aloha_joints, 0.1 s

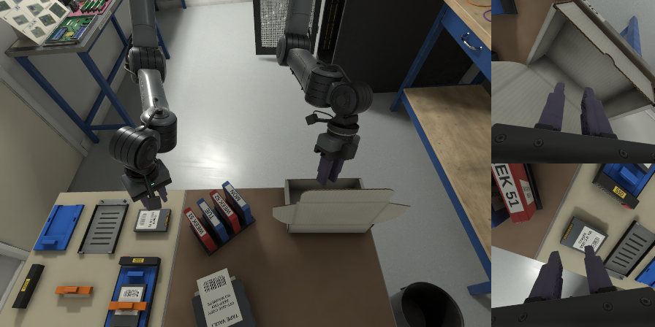R joints 44 6 -24 60 43 -104 118, 644 -264 143, 4 -18 -98, 55 -82 17, 32. L joints 25 -13 5 87 29 -86 -9, 631 188 135, 40 -20 -89, -32 88 -34, 26. Torso joints 543. Base. Camera 954 -3 710, -57 -2 -82, 8 99 -9
[0.432, -0.230, 0.095, 1.511, 0.513, -1.505, -0.161, 0.27, 0.771, 0.102, -0.412, 1.039, 0.743, -1.817, 2.062, 0.35, 0.543, 0.000, 0.000, 0.000]

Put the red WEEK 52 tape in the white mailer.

[0.426, -0.235, 0.074, 1.512, 0.521, -1.500, -0.148, 0.27, 0.770, 0.104, -0.413, 1.040, 0.743, -1.817, 2.061, 0.35, 0.543, 0.001, 0.009, -0.002]
